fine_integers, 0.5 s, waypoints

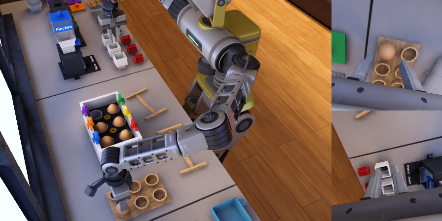R 308 -361 220, 0 0 -100, 100 0 0, 22. L 534 331 101, 0 -1 -100, 0 -100 1, 56. Base. Camera 629 900 1070, -29 -64 -71, -91 41 0
30782,-36058,21967,22194,22223,83,2193,53398,33123,10082,31328,-49,2,5596,0,0,0

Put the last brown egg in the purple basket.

30780,-36067,21970,22195,22221,84,2193,53089,32973,5054,31422,-53,81,5596,9,5,-1
